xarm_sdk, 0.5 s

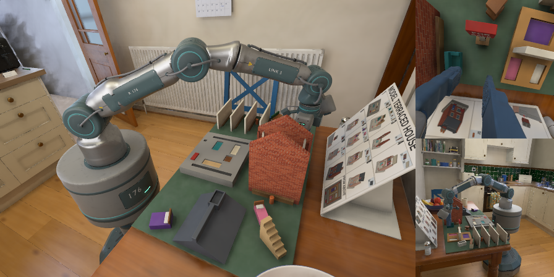R 645 418 828, -1 -1 -100, -1 100 -1, 47. Base. Camera 774 -278 1341, -52 63 -57, 81 58 -9
arm.set_servo_cartesian([644.6, 417.7, 827.8, -179.6, -0.6, -179.5])
arm.set_gripper_position(443)
base.move(0.0, 0.0, 0.0)

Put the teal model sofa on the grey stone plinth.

arm.set_servo_cartesian([650.8, 400.6, 859.8, -179.7, 2.4, -208.5])
arm.set_gripper_position(735)
